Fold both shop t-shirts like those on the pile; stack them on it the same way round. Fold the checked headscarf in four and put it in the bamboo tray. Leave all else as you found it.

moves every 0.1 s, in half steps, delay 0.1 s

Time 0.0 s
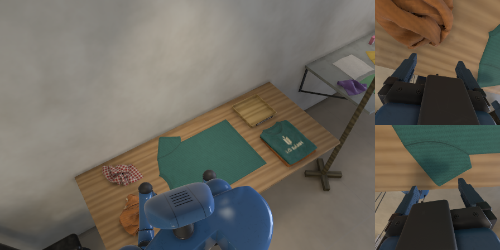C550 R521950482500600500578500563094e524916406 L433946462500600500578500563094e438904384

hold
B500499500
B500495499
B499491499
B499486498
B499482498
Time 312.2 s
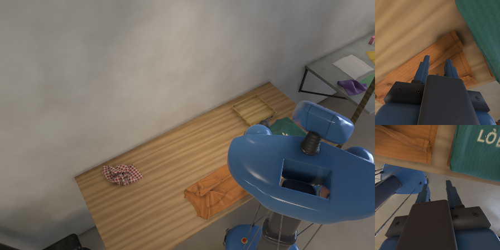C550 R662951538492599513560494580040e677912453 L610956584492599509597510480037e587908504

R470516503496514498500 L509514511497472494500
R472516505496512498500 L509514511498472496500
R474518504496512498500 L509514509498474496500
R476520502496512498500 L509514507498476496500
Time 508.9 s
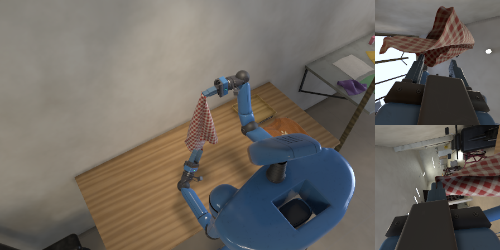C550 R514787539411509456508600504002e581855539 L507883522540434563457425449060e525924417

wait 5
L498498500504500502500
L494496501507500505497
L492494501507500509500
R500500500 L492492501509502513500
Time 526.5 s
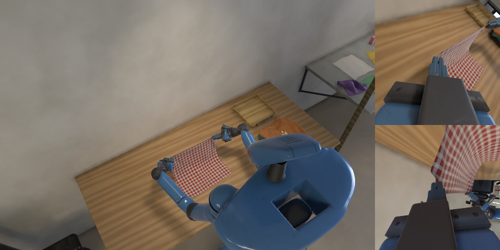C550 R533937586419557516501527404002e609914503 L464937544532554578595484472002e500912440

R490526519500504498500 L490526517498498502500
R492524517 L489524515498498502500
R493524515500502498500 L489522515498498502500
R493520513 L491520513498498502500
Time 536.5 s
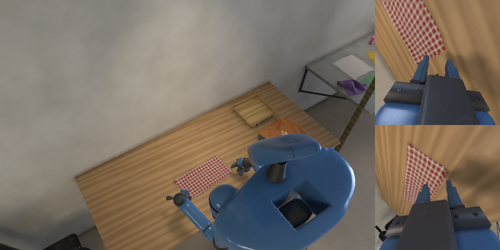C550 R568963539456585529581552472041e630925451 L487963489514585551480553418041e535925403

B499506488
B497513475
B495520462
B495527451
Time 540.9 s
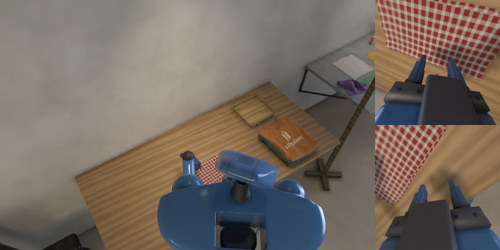C550 R553964512489597520599512493054e593923428 L503965538519597514420524445053e493920449

R455508510495470494503 L500508524495500509503
R457510510495470494500 L500508522495502509500
R459510508495472494504 L502508520495502509504
R463510508495474494500 L502510520495500509500
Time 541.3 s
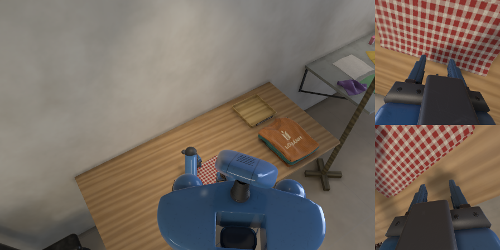C550 R543966514491599514598507516054e587920436 L504967543513599509419516444053e494917457

R465510509495476494500 L504510518495500509505
R469510509497476494500 L502510516495500507500
R473510509497478494500 L501510514497502506500
R475510506496480496500 L501508514497502506500
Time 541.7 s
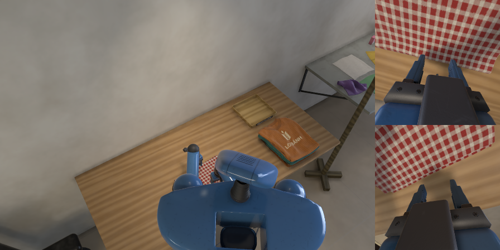C550 R536969516493599510594503534058e582917442 L504969547507600505418509444058e496914463

R475508506498482496500 L503508512496500504500
R478508506498484496500 L503506512496500504500
R480508506498486498503 L501506510496500504503
R482506506498488498500 L501506510498500504500
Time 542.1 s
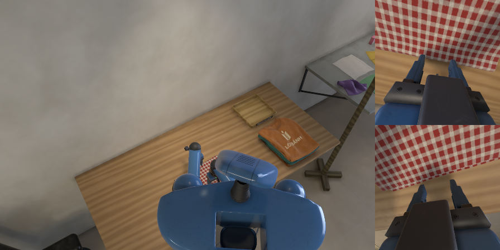C550 R531971518495600506589501546058e577914447 L505971550504600502417504444058e497911468

R484508504498488496500 L503508508498500504500
R486506505500488498500 L503506508498502504500
R488506505500490498500 L503504506498502504500
R492502503498494498500 L502502502498500502500
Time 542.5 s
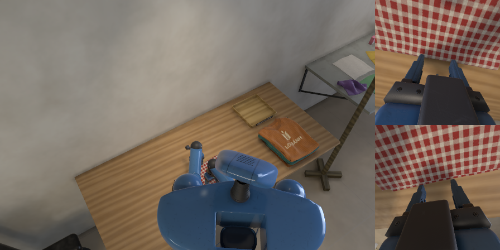C550 R527973519497600505584500555061e573911450 L505973552500600500417500445061e498908472

hold
hold
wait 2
R500508500 L500506502
R500516500 L500516502
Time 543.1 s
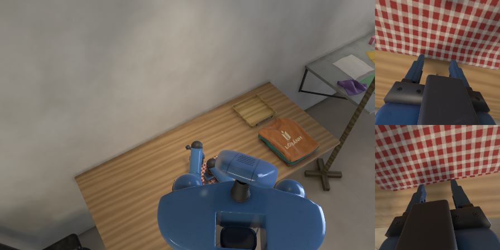C550 R527973519497600504583500555061e573910451 L505973552500600500417500445061e498908472

R502524500 L500524502
R502530500502500500500 L502530502
R502532500 L502534504
R502532500 L502532504
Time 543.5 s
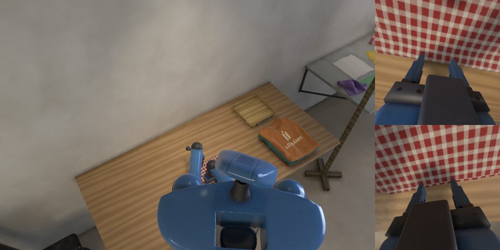C550 R527978519497600504583500555061e573910451 L505978552500600500417500445061e498907474

R502526500 L502524504
R500518500 L502518502500500500497
R500508500 L500510500
R500502500500500502497 L500504498500500500490
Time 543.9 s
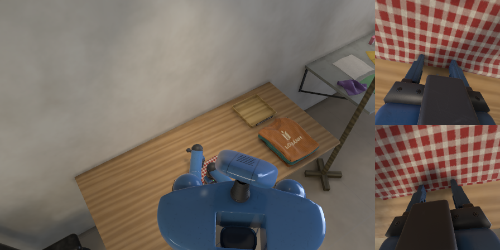C550 R527984519497600504583500555061e573910452 L506984553500600500417500445060e499905476

L500504498500500500490
L500504500500500500490
R500502500500500498490 L500504500500500500509
hold
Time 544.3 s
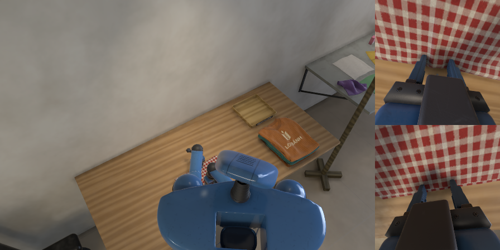C550 R527984519497600505583500555058e573910452 L506984553500600500417500445051e499905476

R500504500500500500510
hold
hold
hold
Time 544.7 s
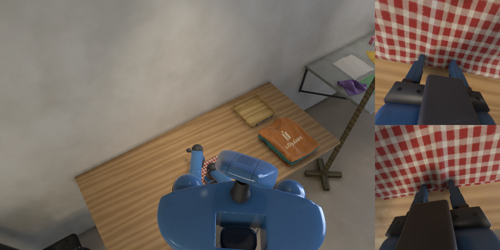C550 R527984519497600505583500555050e573910452 L506984553500600500417500445059e499905476

hold
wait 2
R500502498500500500494 L500504498500500500494
hold
R500502500
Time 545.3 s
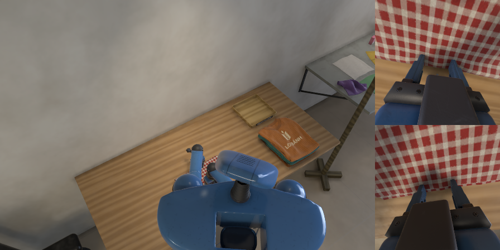C550 R527984519497600505583500555060e573910451 L506984553500600500417500445059e499905476

hold
hold
hold
R500502500500500500494 L498504498500500500494
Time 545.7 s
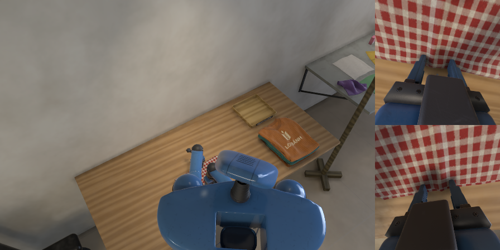C550 R527984519497600505583500555054e573910452 L506984553500600500417500445054e499905476

hold
hold
L500504500
R500502500500500498493 L500504500500500498494
hold
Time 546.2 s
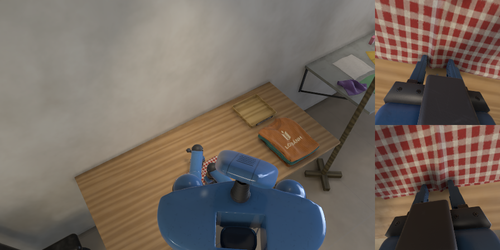C550 R527984519497600505583500555048e573910451 L506984553500600500417500445048e499905476

hold
L500504498
R502502500500500500495 L500504498500500500494
hold
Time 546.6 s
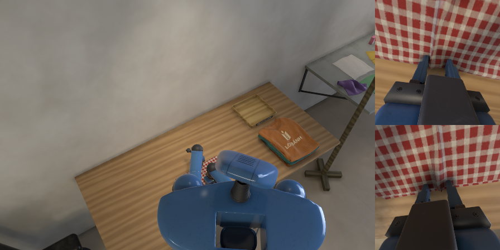C550 R527984519497600505583500555036e573910452 L506984553500600500417501445036e499905476

R500502500
hold
R500502500500500500493 L500504498500500500494
hold
hold
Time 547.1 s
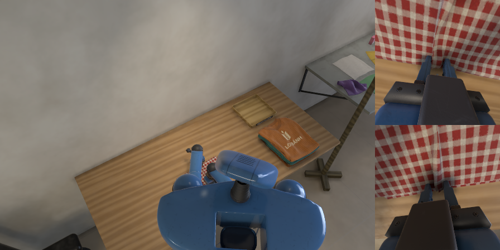C550 R527984519497600505583500555029e573910451 L506984553500600501417500445030e499905476

hold
R500502500500500500494 L500504500498500500493
hold
hold
hold
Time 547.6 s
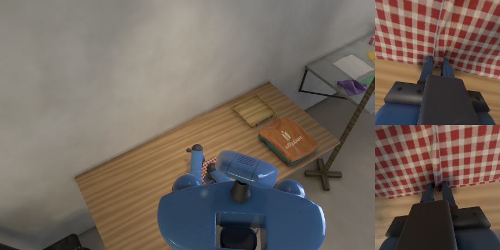C550 R527984519497600505583500555023e573910451 L506984553500600500417500445023e499905476

R500502502498500500494 L500504498500500500494
hold
hold
hold
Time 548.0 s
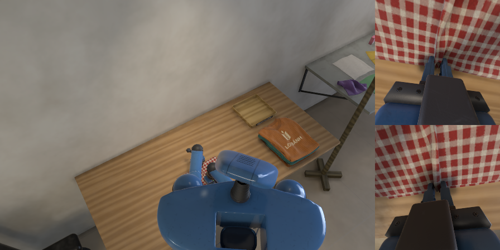C550 R527984520497600504583500555017e573910452 L506984553500600500417500445017e499905476

R500502500500500500494 L500502498500500500494
hold
hold
hold
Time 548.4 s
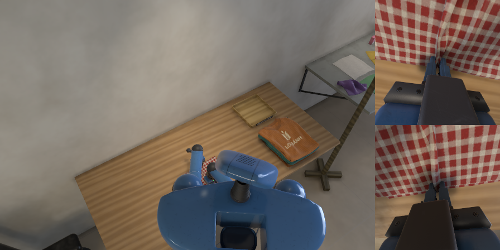C550 R527984520497600504583500555012e573910452 L506984553500600500417500445012e499905476

R500502500500500500496 L500502498500500500496
hold
hold
hold
R500502500500500500495 L500502500500500500495
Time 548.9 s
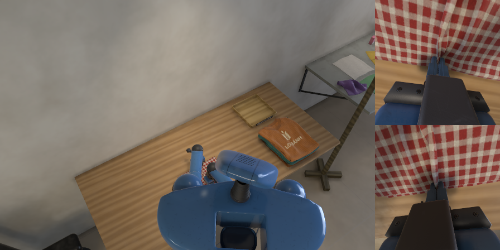C550 R527984520497600505583500555006e573910452 L506984553500600500417500445006e499905476

hold
hold
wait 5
R500496498 L498498498
R500492498 L498492498
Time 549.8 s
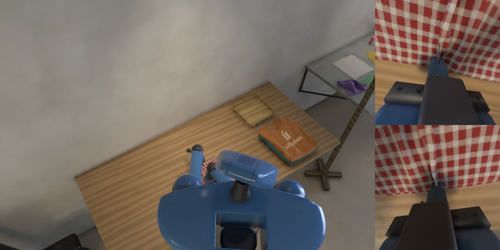C550 R527984520496600505583500555003e573910452 L506984553500600500417500445003e499905476

R500486500 L500486500
R500480500 L500480500
R500476500 L500476498
R500474500 L500474500
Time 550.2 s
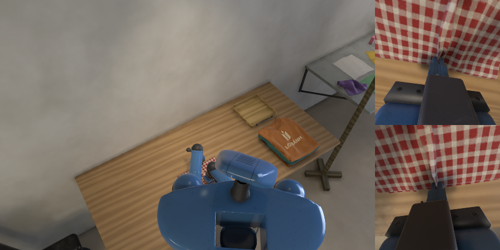C550 R527981520496600505583500555003e573910451 L506981553500600500417500445003e499906474

R500474500 L502474500
R500474500 L502474500
R500478500 L500478500
R500480500 L500480498
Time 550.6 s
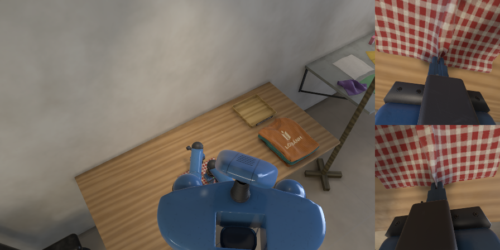C550 R527975520496600505583500555003e573911451 L506976553500600501417500445003e499907473

R500484500 L500484498
R500488500 L500488500
L500494500
R500498500
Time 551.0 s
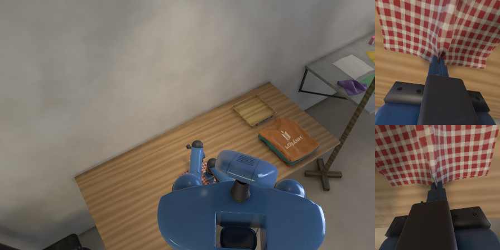C550 R527972520496600505583500555003e573911451 L506972553500600500417500445003e499907473

hold
hold
hold
R500492500 L500492500
R500486500500500498500 L500486500
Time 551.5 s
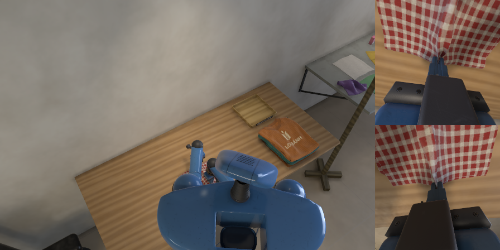C550 R527971520497600505583500555003e573911451 L506971553500600500417500445003e499907473

R500484498 L500482500500500498500
R500482498502500498500 L500482498
R500482500 L500482500
R500482500 L500482498
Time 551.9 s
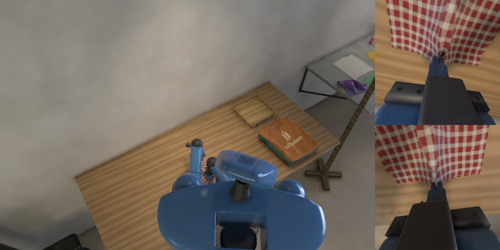C550 R527967520498600505583499555003e573911450 L506968553501600500417501445003e498908473

R500480500 L500480500
R500480500 L500480500500500498500
R500478500500500498500 L500478500502500498500
R500476500 L500476500
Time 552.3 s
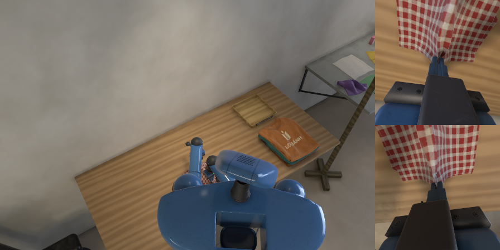C550 R527964520498600505583499555003e573911451 L506964553502600501417502445003e498908473

R500474498502500498500 L500476500
R500474498 L500474500500500498500
R500472500 L500470500
R500470500502500498500 L500470500502500498500
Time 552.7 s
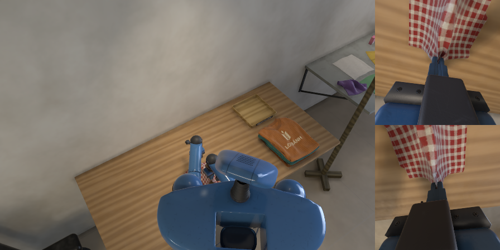C550 R527958520499600506583497555003e572910451 L506958553503600501417503445003e498908473

R500470500502500496500 L502470500504498496500
R500468500503500494500 L500468498503498494500
R502464500505498491500 L500466498503498494500
R502464500505498491500 L500466500505498491500
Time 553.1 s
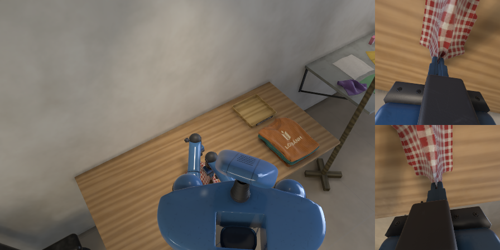C550 R527951520503600508583493556003e571909451 L506951553506600504417507444003e497908472

R502464502507498491500 L500464502507498491500
R502464502507498489500 L500462502507498491500
R502464504507498489500 L500462500505498489500
R502462504507498489500 L500462500505498489500
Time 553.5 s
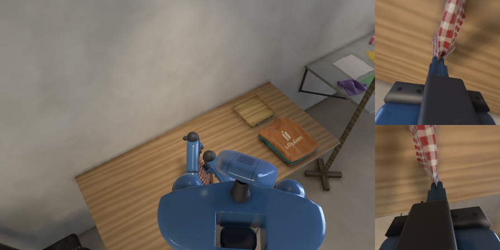C550 R528942520510598514581483556003e568908452 L506942553514599509419516443003e495909471

R504462504507494489500 L500462502509496489500
R507462507509492487500 L502462504511492487500
R515460515511488487500 L505462508511486487500
R522460524513482487500 L509462511513482487500
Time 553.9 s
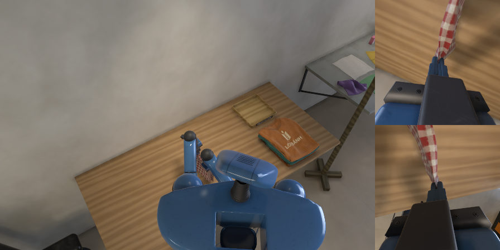C550 R529935522517596520576474559003e566907452 L506935554521596516424526441003e494909470

R531462533515480487500 L516462517515480487500
R538462541515480485500 L518462522515480487500
R545464546515480485500 L523462526513480485500
R547466550515480487500 L525464528513480485500
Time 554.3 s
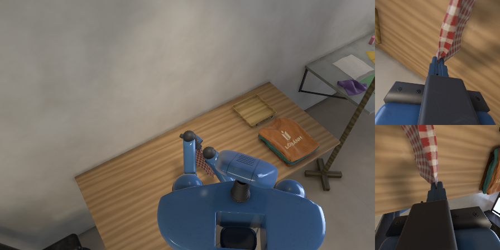C550 R536926530523592533563460566003e567907453 L510926558527592530436540434003e494910469

R547468552515480487500 L525468530515482487500
R547470552515482487500 L525470530515482487500
R545472550515482489500 L527472528515480489500
R543476548513480491500 L527476526513480491500
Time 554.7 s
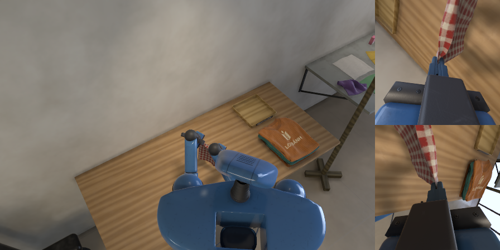C550 R547920541526585546549447570003e570907455 L515920564531585543451553431003e495910470

R543478548513480493500 L527478526513480493500
R543480548515480492500 L529478527516480494500
R541482548516480494500 L529480527514480495500
R539482548514482497500 L531482525514482495500
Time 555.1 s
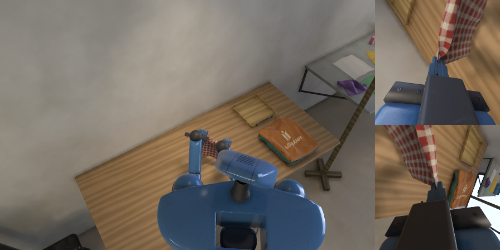C550 R556915552522578558535438570003e575908456 L521915570527578556465562430003e498910469

R539482548512484497500 L529484527514482497500
R537484547512484495500 L529486527512482497500
R535486547512484495500 L529486527510484495500
R532488545512484497500 L529488525510486495500
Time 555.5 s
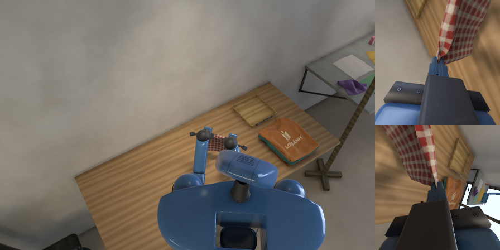C550 R564912563517572567524431568003e580908458 L528911577521572566476569432003e502910469

R532488541510486497500 L526488524510486497500
R532488539510486497500 L526490522510488497500
R530490539510488497500 L524490522510488497500
R528492538508488497500 L524490522508488497500
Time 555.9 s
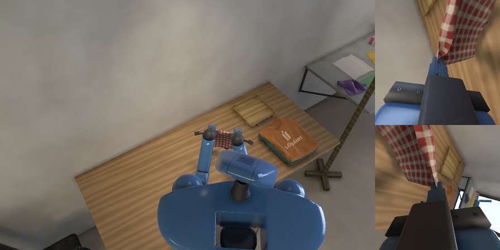C550 R571909573510566574515425565003e585908461 L534909582516567573485575435003e506908471

R525492534508490497500 L522492520508490497500
R525494532508490497500 L522494518508490497500
R523494532506490497500 L520494518508490497500
R523492530506492499500 L520494516506490497500
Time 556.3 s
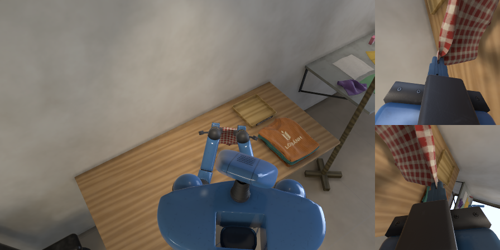C550 R577908580506562578508422562003e588906464 L539908587511562578492578438003e510906472

R523494530506492499500 L520494516506492499500
R521496526506492497500 L519494514506492499500
R512496517504494498500 L513496509
hold
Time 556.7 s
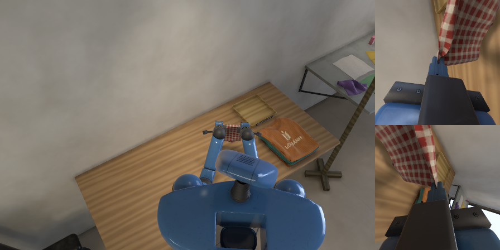C550 R582907587502559581504419559003e592905467 L543907590507559581496581441003e513904474

R500498498
hold
hold
hold
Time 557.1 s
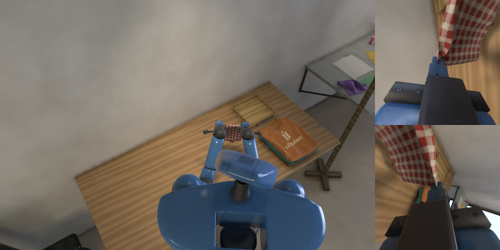C550 R582907587501559581503419559003e592904467 L543907590507559581496581441003e514904474

hold
L500500500
hold
hold
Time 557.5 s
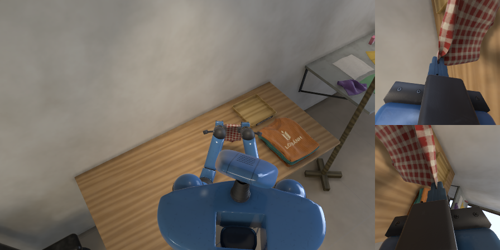C550 R582907587501559581503419559003e592904467 L543907590507559581496581441003e514904474

hold
hold
hold
hold
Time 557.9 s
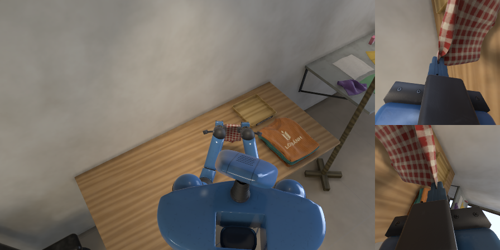C550 R582907587501559581503419559003e592904467 L543907590507559581496581441003e514904474

hold
hold
hold
hold
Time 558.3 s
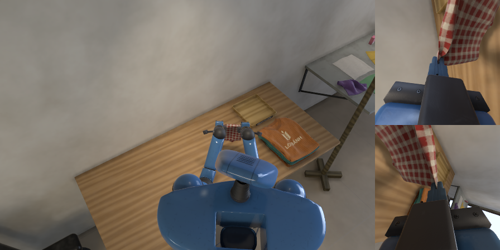C550 R582907587501559581503419559003e592904467 L543907590507559581496581441003e514904474

hold
B501498501
B503493503
B505488505
